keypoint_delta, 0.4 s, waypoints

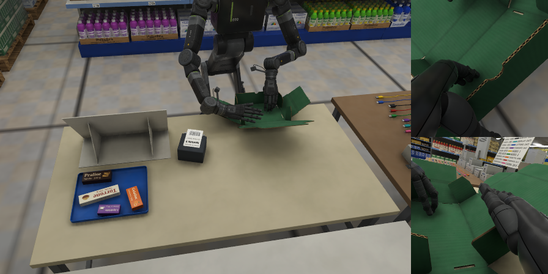R 235 1022 1182, 58 76 28, 80 -48 -36, 28, tips 55 104 74, 26 141 100, 5 154 101, -18 145 97, -40 123 85. L 368 1050 1333, 0 100 -5, 5 5 100, 96, tips 16 8 123, 21 -104 125, 4 -106 125, -12 -107 122, -28 -105 102. Base. Camera 1843, 2 71 71, 100 -2 0

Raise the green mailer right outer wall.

R494506526496499507491502517t500500500i501503496m499500500r500500500l500500500 L500511500501494499502505524t499500500i500498500m501512502r500500500l500501501 B500500500
